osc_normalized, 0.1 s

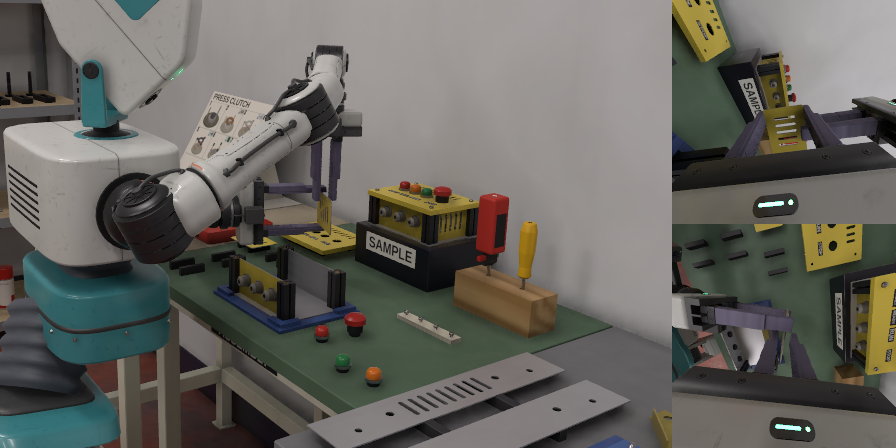R 517 29 191, -1 0 -100, 95 -30 -1, 21. L 525 58 155, 95 -30 -1, 0 0 100, 69. Base. Camera -399 -1337 598, 55 79 -27, 83 -56 3

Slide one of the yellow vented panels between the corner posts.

[0.001, 0.001, -0.016, 0.000, 0.000, 0.000, 0.66, 0.000, 0.000, 0.000, 0.000, 0.000, 0.000, 0.08, 0.000, 0.000, 0.000]
